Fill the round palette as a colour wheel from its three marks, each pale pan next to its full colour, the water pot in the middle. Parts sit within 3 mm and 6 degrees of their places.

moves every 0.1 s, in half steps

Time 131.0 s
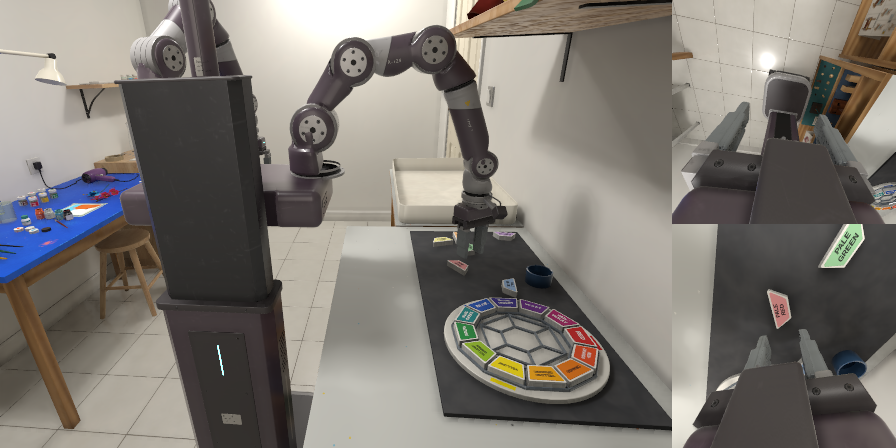C522 R580612469500600499590500544043e548493471 L428582550499600499599500489094e411465518

R482518536502498499500
R491514517
R496508505
R498502501
hold
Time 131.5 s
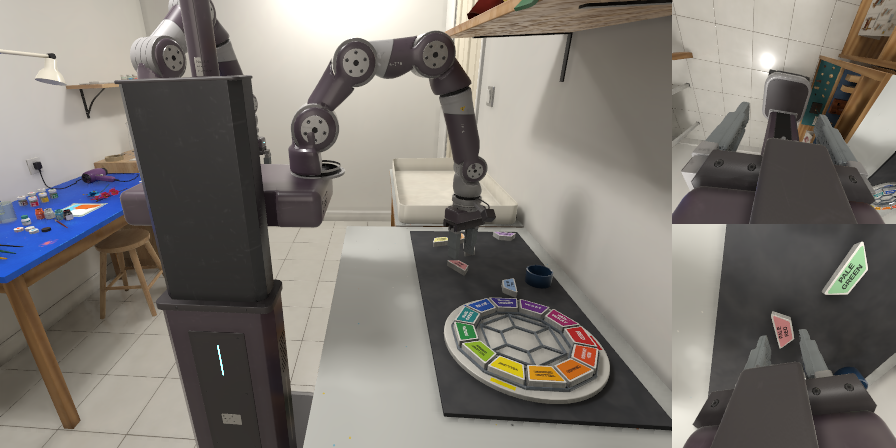C522 R578616474500600500589500545043e549495474 L428582550499600499599500489094e411465518

hold
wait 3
R498500497
hold
hold
hold
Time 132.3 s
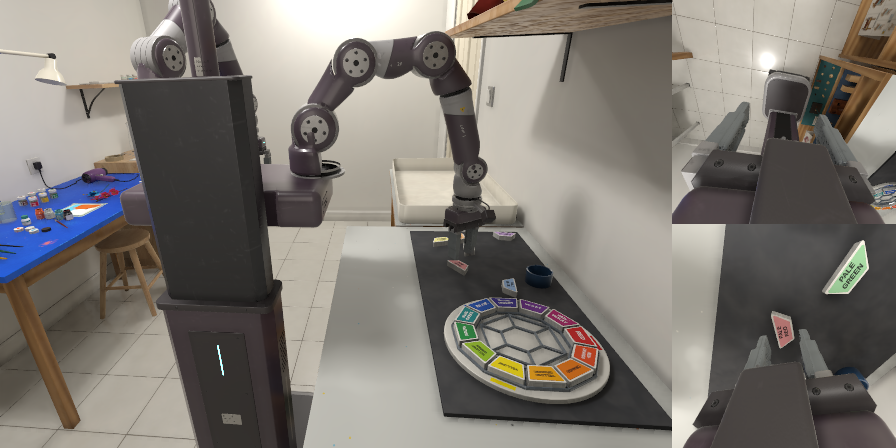C522 R578616474500600500589500545043e549495474 L428582550499600499599500489094e411465518

R499510498
R501524497
R499532498
R497534499
R497524499500500500500
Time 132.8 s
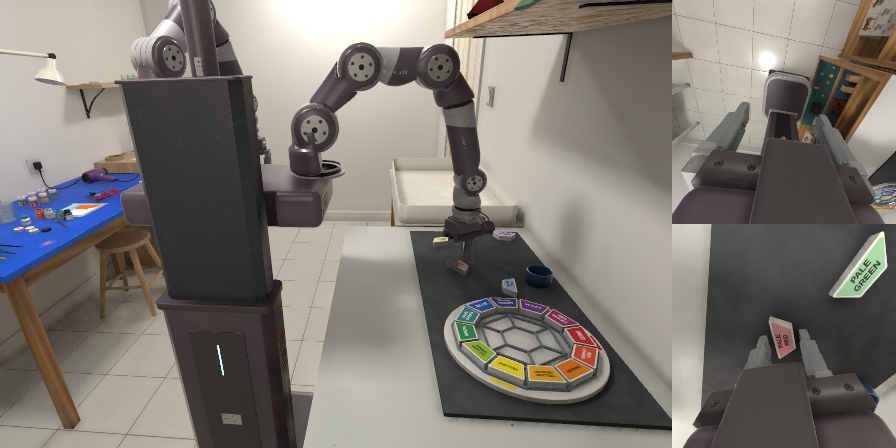C522 R578624474500600500589500545043e551501474 L428582550499600499599500489094e411465518

R499510498
R497502499
hold
hold
R500498500500500500480
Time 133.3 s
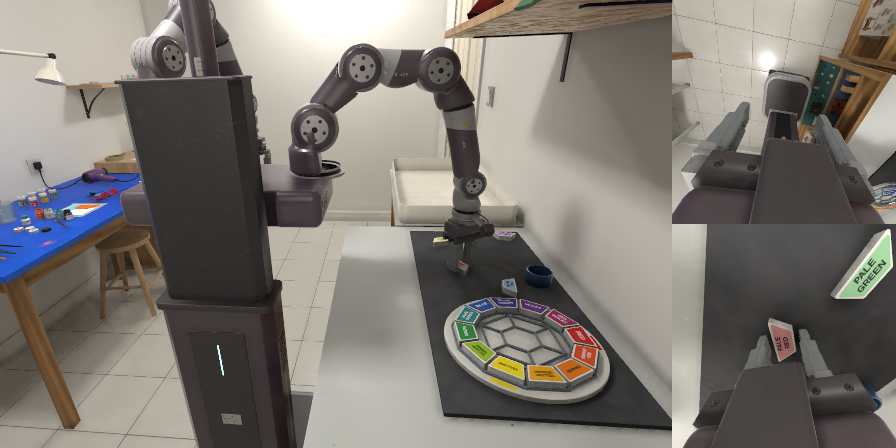C522 R578625474500600500589500545042e552503474 L428582550499600499599500489094e411465518

hold
R497498499
hold
R497498499500500500492
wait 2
R499484498
R499468498
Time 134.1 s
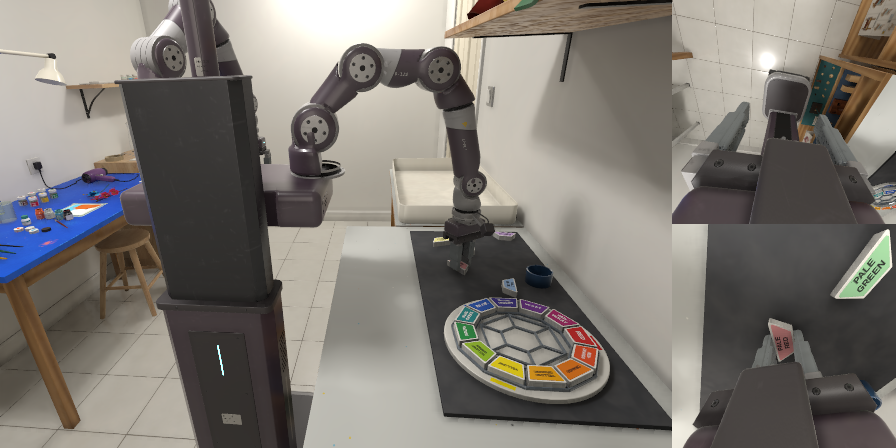C522 R578623474500600500589500545028e552501474 L428582550499600499599500489094e411465518

R499454498500504500500
R500448493500510500490
R503454477500530500500
R508466463500552500500
R513478446499572503500
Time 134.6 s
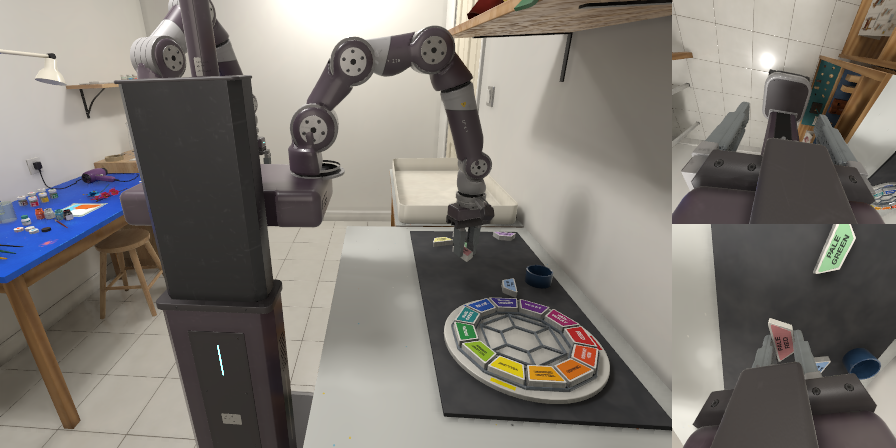C522 R579613471500600500596500529028e548492470 L428582550499600499599500489094e411465518

R514488436498588501500
R516494433498594501500
R516498433498594501500
R514498434497594499500
R516498433497596499500
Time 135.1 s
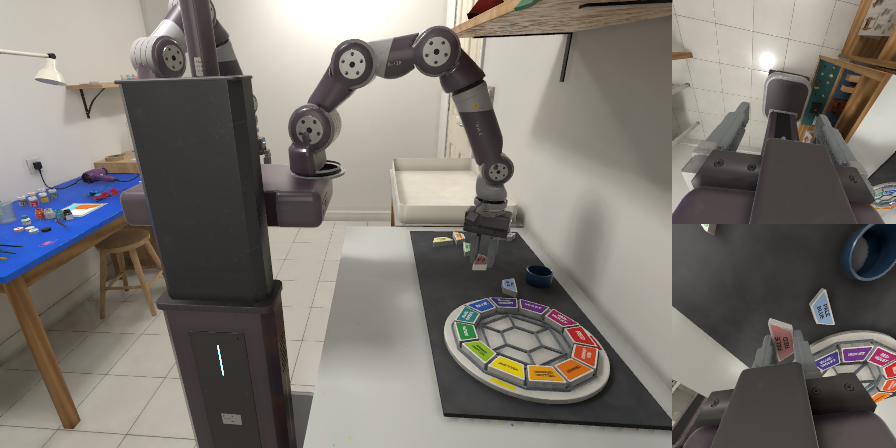C522 R584611451499600500580501440028e548494459 L428582550500600499599500489094e411465518

R514498434500596500500
R516498433499596498500
R513498432497594499500
R514498434498594501500
R516498433498594501500
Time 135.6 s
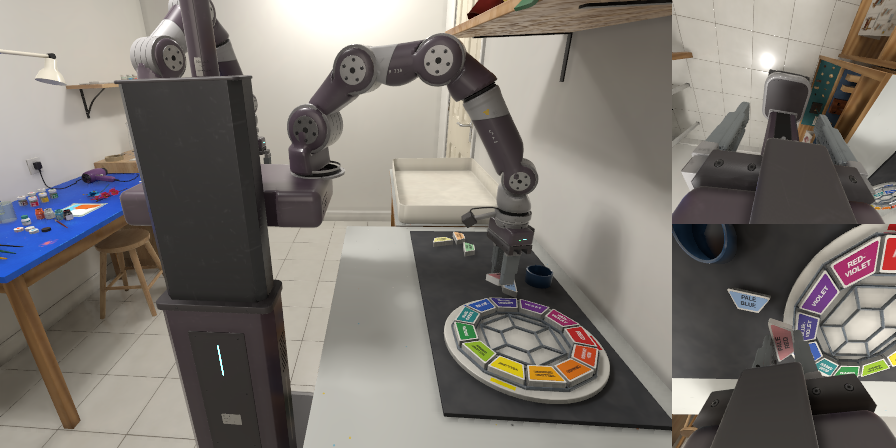C522 R588611432499600501501501400028e549498448 L428582550500600499599500489094e411465518

R516500433497594499500
R514500434499594498500
R515498435499594498500
R516496433498596501500
R514498434498596501500
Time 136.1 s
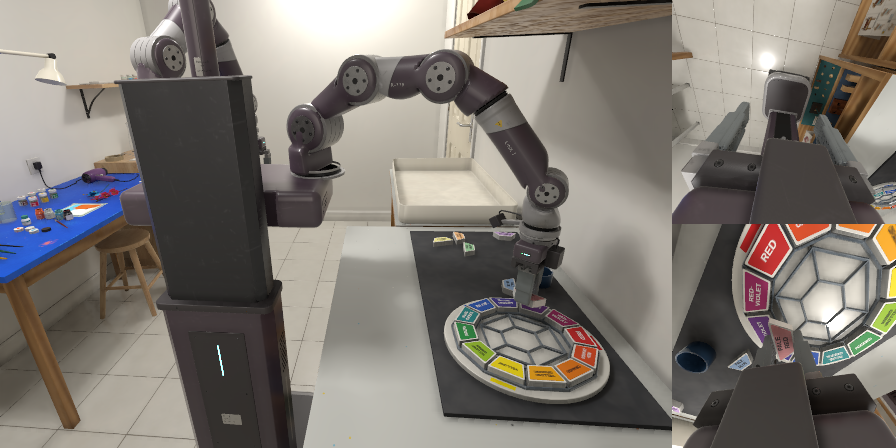C522 R593611413500600501422500437028e549506438 L428582550500600499599500489094e411465518

R514502436497592499500
R514504441499586498500
R511508452499568498500
R508510465497550499500
R505510481497530499500
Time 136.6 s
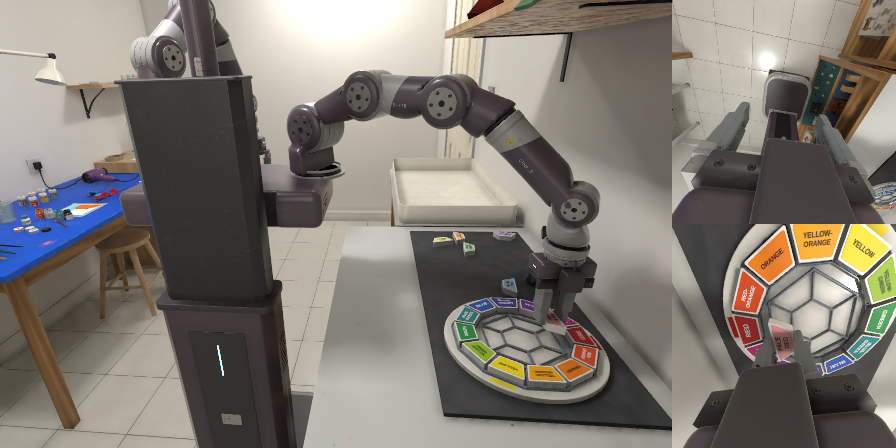C522 R596612399500600501400500501028e549516430 L428582550500600499599500489094e411465518

R500508493500514500500
R499504498
hold
hold
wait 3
R498496504
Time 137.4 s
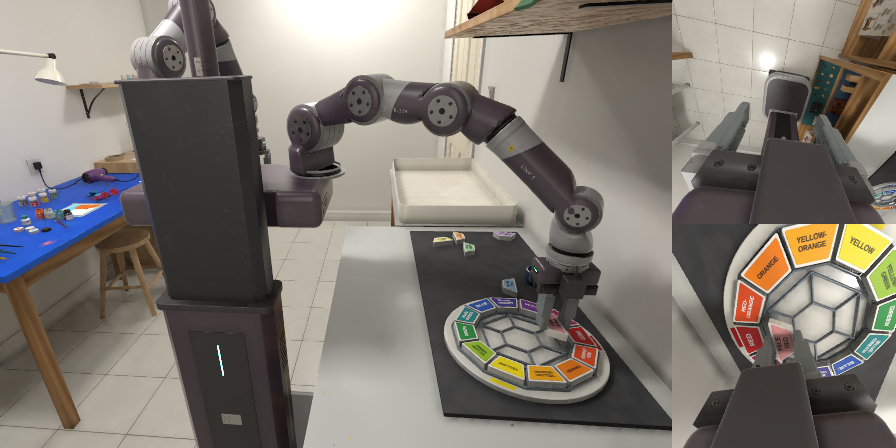C522 R596614397500600500401500511028e549518430 L428582550499600499599500489094e411465518

hold
hold
hold
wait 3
R498508504499502498500
R498520504
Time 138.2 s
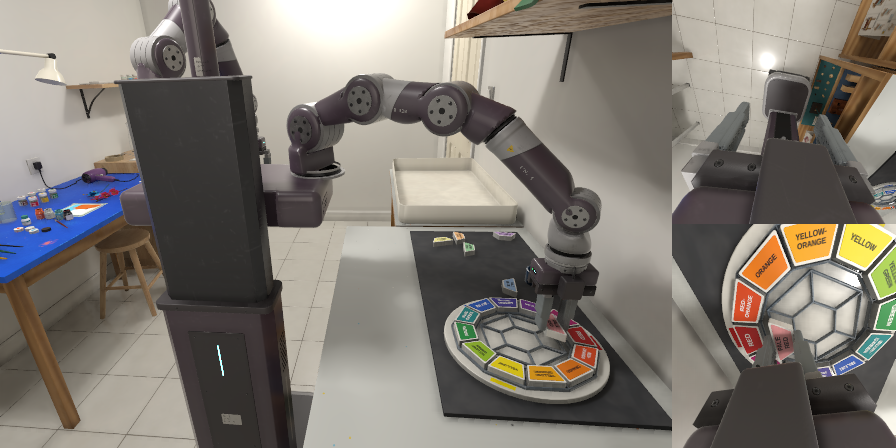C522 R596615398500600500401500511028e549518430 L428582550499600499599500489094e411465518

R498522504
R499522503
R498516501
R498510501
R498506501
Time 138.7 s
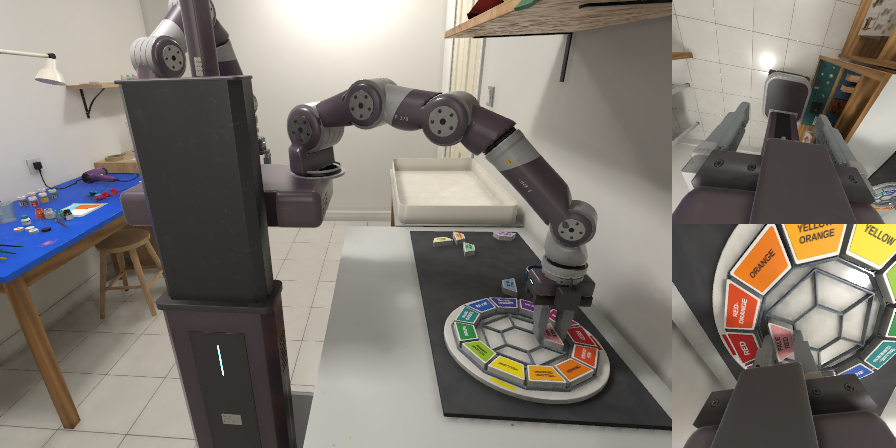C522 R596621398501600500401501512028e550522430 L428582550499600499599500489094e411465518

R498502501500500500510
hold
hold
hold
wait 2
R498488501
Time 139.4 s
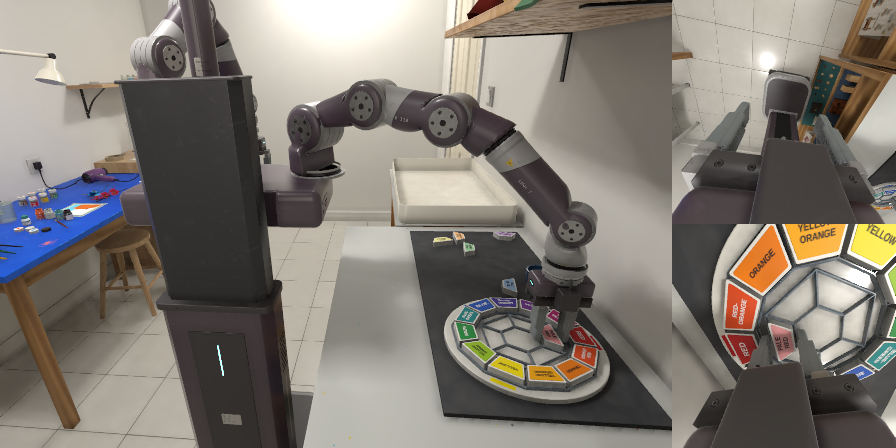C522 R596621398500600500401500512038e550523430 L428582550499600499599500489094e411465518

R498476501498500501500
R497464506
R497460515
R497464543
R493474576500500500503
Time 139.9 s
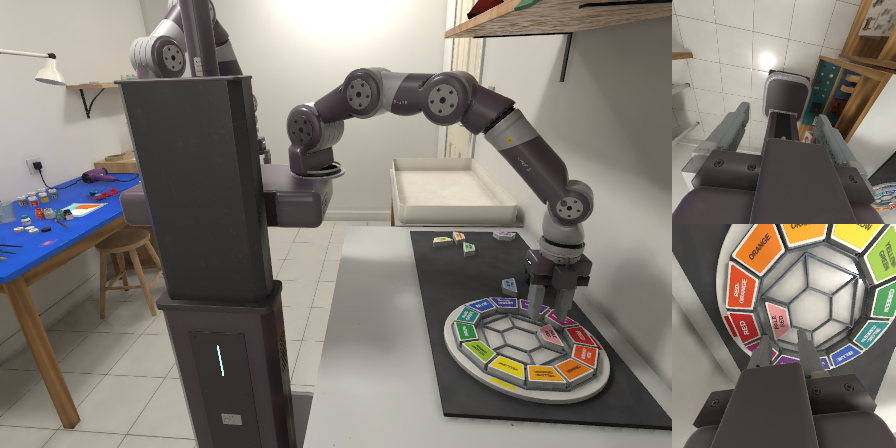C522 R596612405500600499401500512038e550514433 L428582549499600499599500489094e411465518

R492482605
R492488625
R491494635
R491496635
R491498635
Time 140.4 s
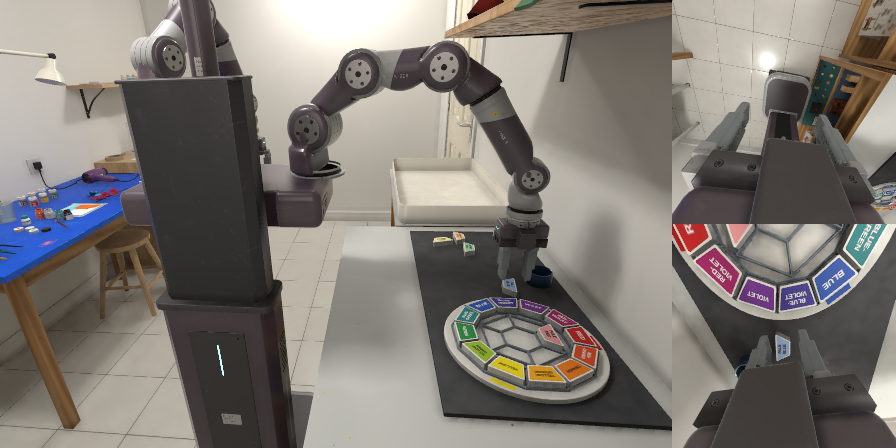C522 R595611439501600499401501512041e551501451 L428582550499600499599501489094e411465518

R491498635
R489498636
R492498637
R492500637503498501500
R492500637
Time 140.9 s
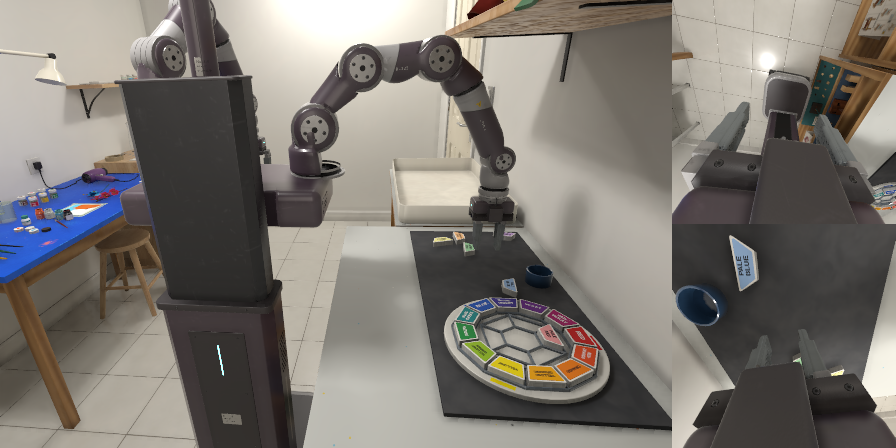C522 R593611473500600499401501511041e552497474 L428582550499600499599501489094e411465518

R493498634
R493498634
R492502630
R493508622
R493514599500500500500
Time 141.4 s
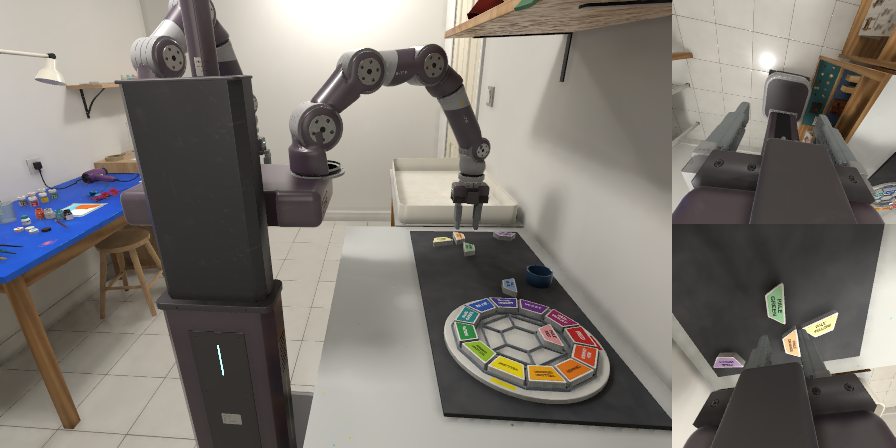C522 R591612509500600499401500511041e550500496 L428582550499600499599500489094e411465518

R496518572
R497518543
R498514520
R499508505
hold
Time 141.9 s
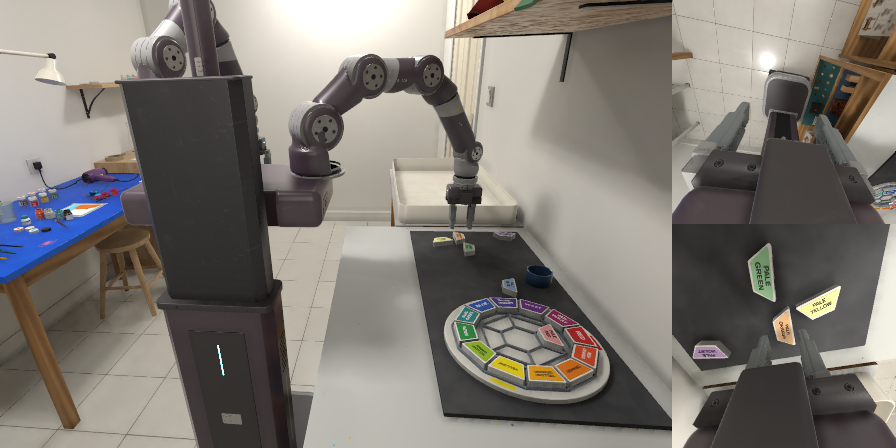C522 R591616520500600499401500511041e550505503 L428582550499600499599500489094e411465518

hold
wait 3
R498498497
hold
R498498497
hold
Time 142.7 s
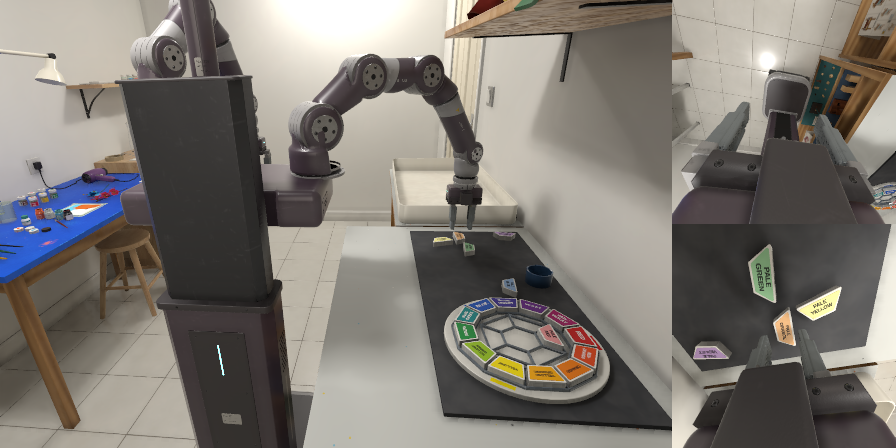C522 R591616520500600499401500511041e550506502 L428582550499600499599500489094e411465518

hold
R497508495503500501497
R496520493503500501497
R497528495
R496530498
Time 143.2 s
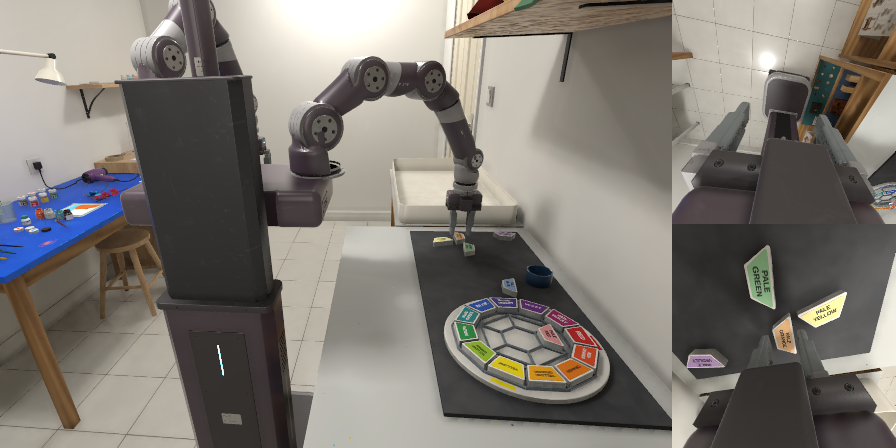C522 R591621519500600500401500511038e551509502 L428582550499600499599500489094e411465518

R496522498
R496510498
hold
hold
R499498498500498500485
hold
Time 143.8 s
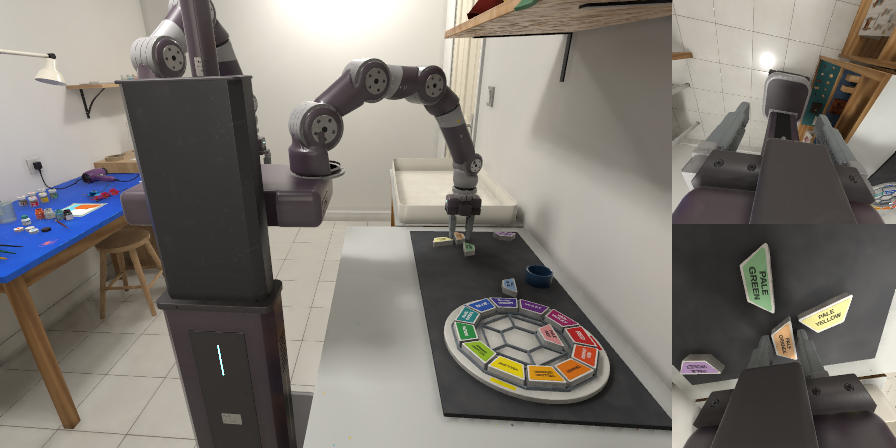C522 R591624519500600500401500510029e552511502 L428582550499600499599500489094e411465518

hold
hold
hold
R497498499502500499492
hold
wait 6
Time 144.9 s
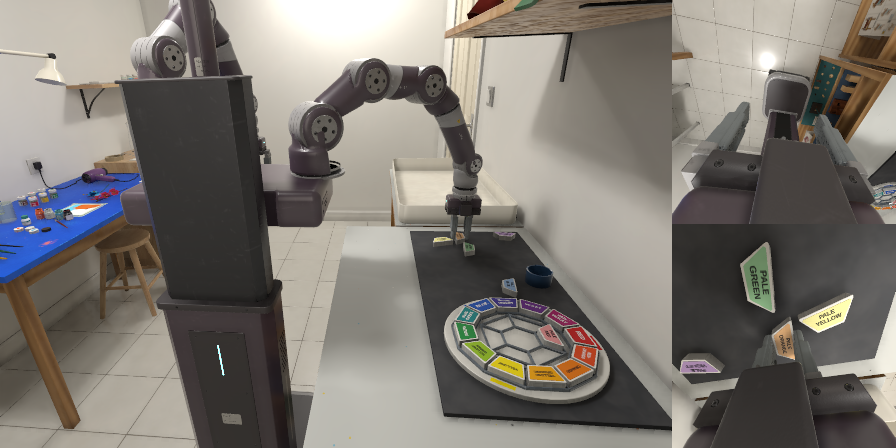C522 R591624519500600501400500510028e552511502 L428582550499600499599500489094e411465518

R497484499
R496470498497500499500
R499456494
R498450485500494500490
R498456457501482502500
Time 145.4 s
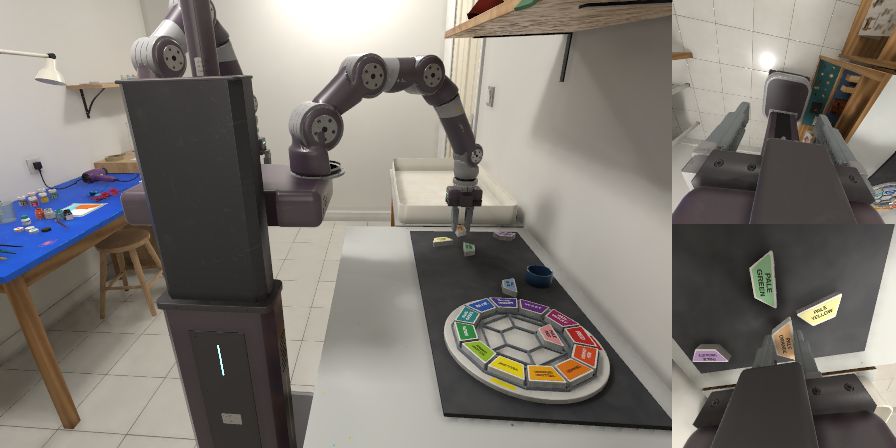C522 R590616518501600500400501508028e550504501 L428582550499600499599500489094e411465518

R497466428500468500500
R497478400500456500500
R498486381500446500500
R497494372500442500500
R498496369498440501500
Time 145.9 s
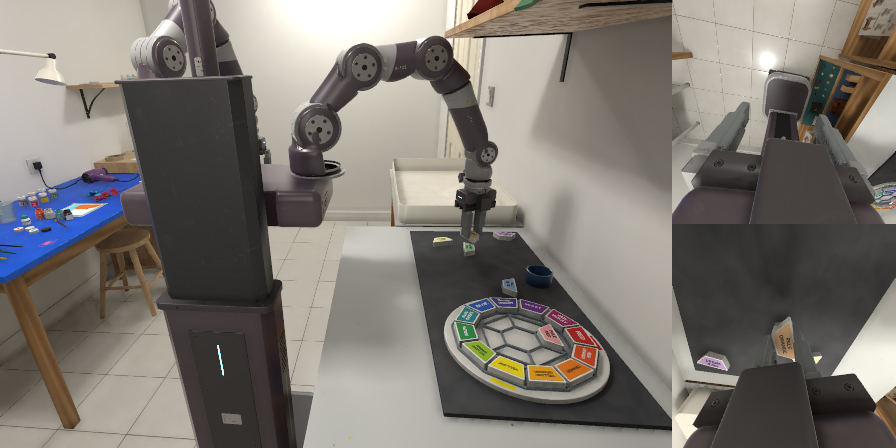C522 R590611490501600501406501465028e550496483 L428582550499600499599500489094e411465518

R498498369498440501500
R497498368499440498500
R498498369499442498500
R498498369498442501500
R498500369498440501500
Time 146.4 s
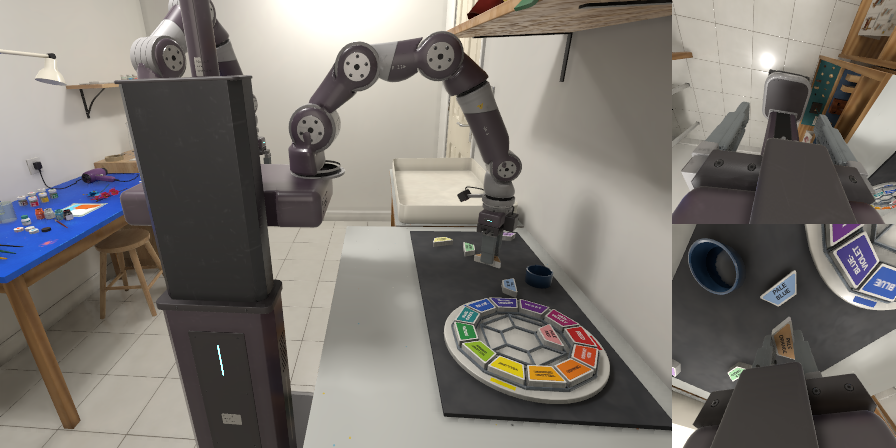C522 R590611454500600501440501420028e550496461 L428582550500600499599500489094e411465518

R499500371499440498500
R498498369499440498500
R498498369497440499500
R499500371497442499500
R499500371499442498500
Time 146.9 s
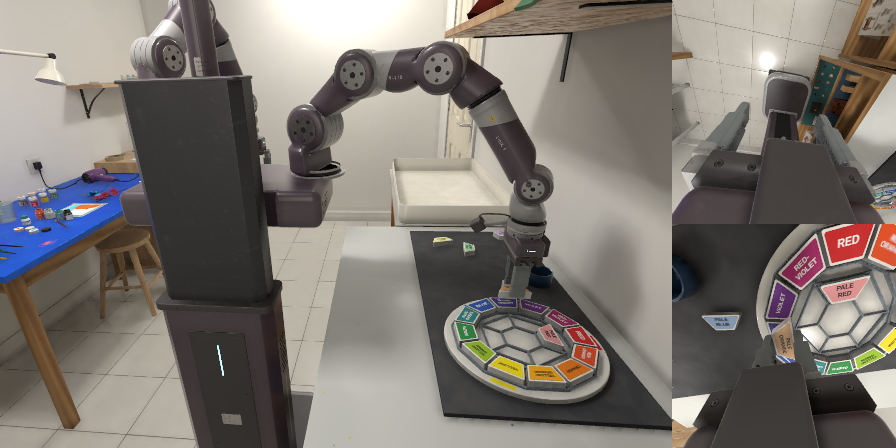C522 R589611419500600501492501400028e548502440 L428582550500600499599500489094e411465518

R500502373499442498500
R499504383497448499500
R497508404497456499500
R498510429499468498500
R501510458499480498500
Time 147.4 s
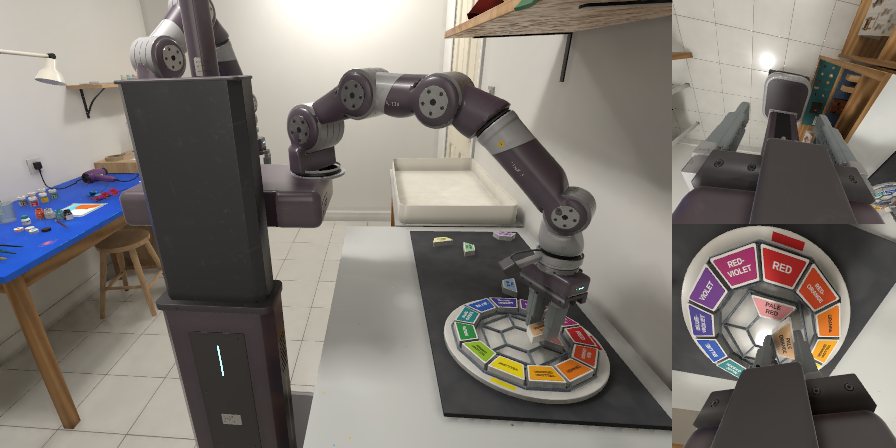C522 R588613390500600501536501407028e545515425 L428582549500600499599500489094e411465518

R501510481497490499500
hold
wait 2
R498498501
hold
hold
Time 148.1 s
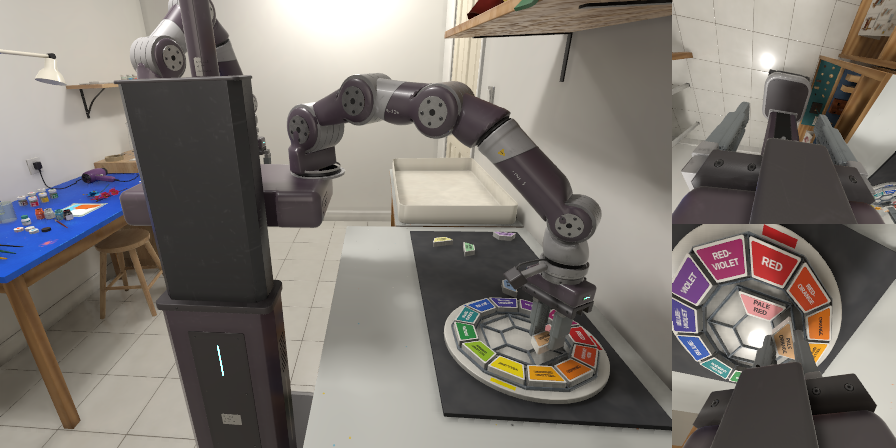C522 R589614387500600500540500408028e545518424 L428582550499600499599500489094e411465518

R499496503
hold
hold
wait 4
R501508502
R501518502
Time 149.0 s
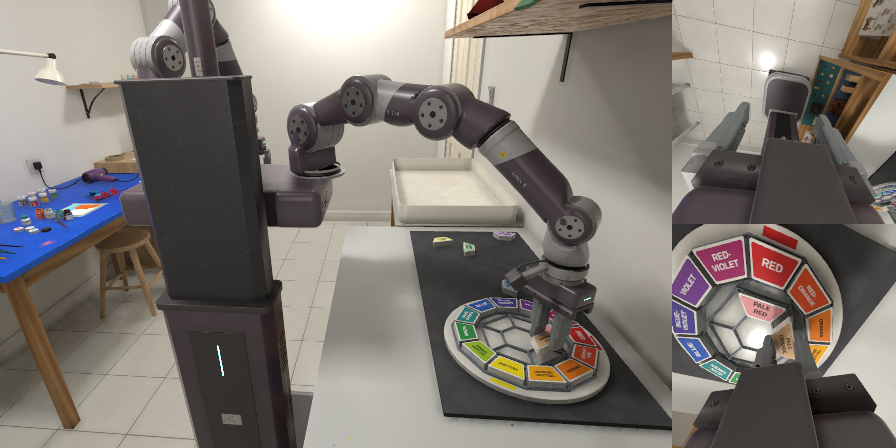C522 R589616388500600500540500408028e545518424 L428582550500600499599500489094e411465518

R501522502499498498500
R501520502
R498514501
R497510502
R498504501
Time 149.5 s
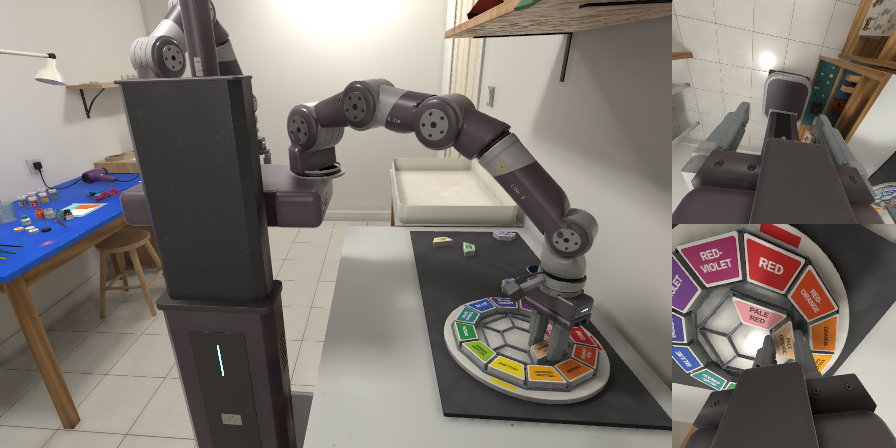C522 R589621388500600500541500409028e545523424 L428582550499600499599500489094e411465518

R498502501500500500510
hold
hold
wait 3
R498486501
R499476503
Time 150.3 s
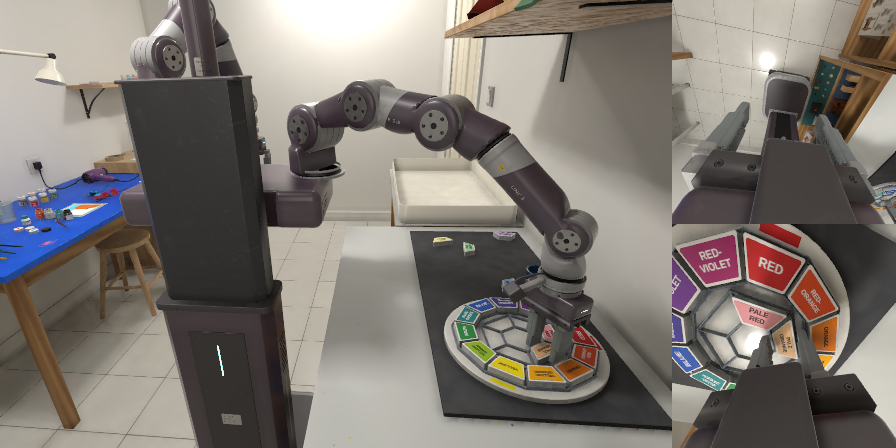C522 R589621388500600500541500409038e545523424 L428582550499600499599500489094e411465518

R497466506
R496462516
R494466541500502500500
R492474570501504502503
R488480598501506502500
